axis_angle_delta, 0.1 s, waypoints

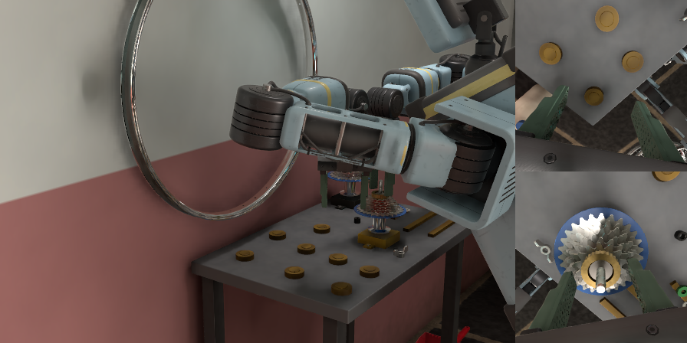R 410 -115 140, 0 0 -100, 87 -49 0, 57. L 369 124 173, 1 0 -100, -86 -51 -1, 70. Base. Camera -356 1330 620, 60 -76 -26, -79 -62 -1

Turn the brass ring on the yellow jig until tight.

right position: 0.0 0.0 -0.5; rotation: -0.21 -0.04 -0.98 0.5; gripper: 2.9
left position: 0.0 0.0 0.1; rotation: 0.19 -0.20 0.96 0.3
base: 0.0 0.0 0.0
